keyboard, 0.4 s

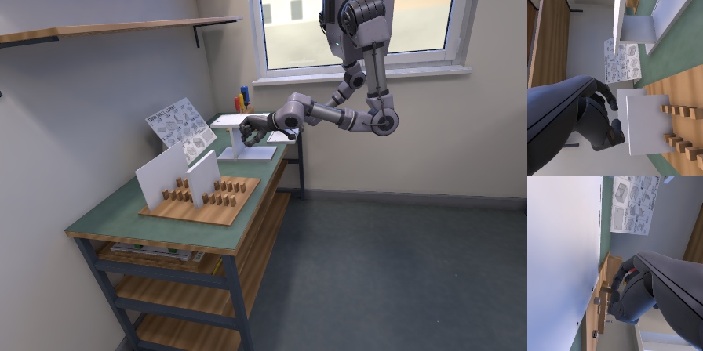R 38 566 1725, -22 49 85, -97 -23 -12, 0, tips 16 37 108, 21 53 109, 5 45 63, -12 43 55, -28 40 50. L -122 392 1012, -79 57 -21, 39 21 -89, 6, tips 16 -31 108, 22 -62 110, 5 -43 74, -11 -40 66, -27 -38 59. Base. Camera 1417, -5 47 88, 99 11 0

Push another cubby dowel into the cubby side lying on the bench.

R> a1 f12 w3
